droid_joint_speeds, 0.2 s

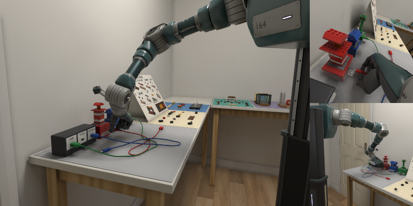R joints 71 50 -118 85 -125 84 8, 468 -410 26, 29 -22 -93, -60 -80 0, 2, tips 17 34 106, 19 56 108, 6 45 63, -10 42 56, -22 41 51. Torso joints 828. Base. Camera 524 428 281, -27 -95 -15, -96 27 1

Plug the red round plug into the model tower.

[-0.03, -0.06, 0.05, -0.21, 0.09, -0.04, -0.08, 1.00, 0.000, 0.000, 0.000, 0.000, 0.000, 0.000, 0.000, 0.000, 0.000, 0.000, 0.000, 0.000, 0.000, 0.000, 0.000, 0.000, 0.000, 0.000, 0.00]
